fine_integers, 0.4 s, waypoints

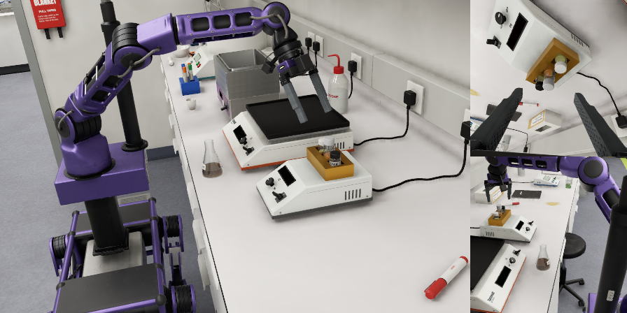R 383 604 215, 44 24 -86, -50 87 -1, 80. Camera 1366 238 615, -89 15 -44, 20 98 -9
38280,60353,21457,-6761,25323,1655,7959

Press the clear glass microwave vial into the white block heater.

done
